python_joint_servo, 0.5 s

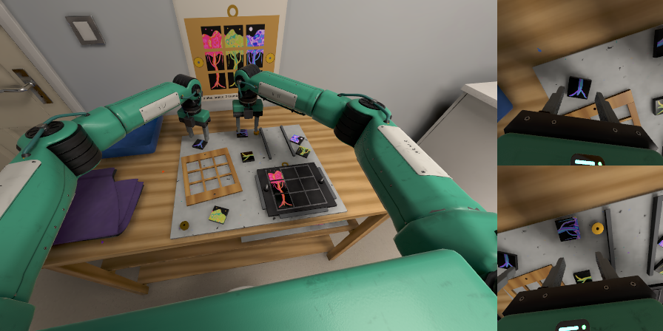R joints 83 17 -82 60 -97 91 46, 744 -111 78, -2 2 -100, -7 -100 -2, 60. L joints 85 13 -89 54 -94 87 14, 757 91 56, -1 1 -100, -47 -88 -1, 61. Torso joints 588. Base. Head -10 49. Camera 135 -13 556, 65 -11 -75, -17 -99 0
right.servo_j([1.449, 0.302, -1.437, 1.050, -1.697, 1.592, 0.805])
right.gripper.move(0.060)
left.servo_j([1.477, 0.220, -1.557, 0.941, -1.647, 1.524, 0.236])
left.gripper.move(0.061)
torso.move(0.588)
base.move(0.000, 0.000, 0.000)
head.move(-0.168, 0.850)

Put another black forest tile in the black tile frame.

right.servo_j([1.455, 0.092, -1.448, 0.629, -1.717, 1.529, 0.612])
left.servo_j([1.478, 0.220, -1.557, 0.943, -1.647, 1.524, 0.238])
head.move(-0.171, 0.851)
